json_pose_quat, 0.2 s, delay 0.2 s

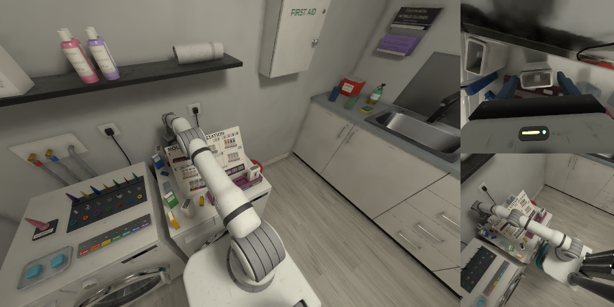R 843 81 88, 14 4 -99, 32 -95 1, 82. Base. Camera -4 113 787, 62 -32 -71, -46 -89 0
{"arm": {"position": [0.843, 0.081, 0.088], "rotation": [0.008, -0.984, -0.163, -0.075], "gripper": 0.082}, "base": [0.000, 0.000, 0.000]}

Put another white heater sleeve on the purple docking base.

{"arm": {"position": [0.843, 0.081, 0.086], "gripper": 0.042}}
